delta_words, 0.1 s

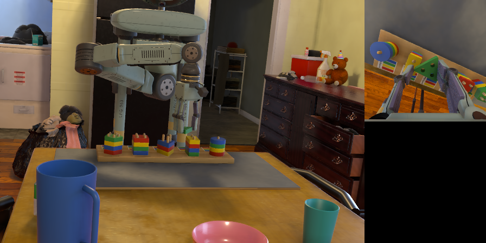R 41 319 1495, 0 100 -1, -80 0 -60, 54. Base. Camera 451, 2 20 98, 100 -8 0

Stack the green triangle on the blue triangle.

R left 40 down 4 away 10 ccw 3 close 9 B500500500
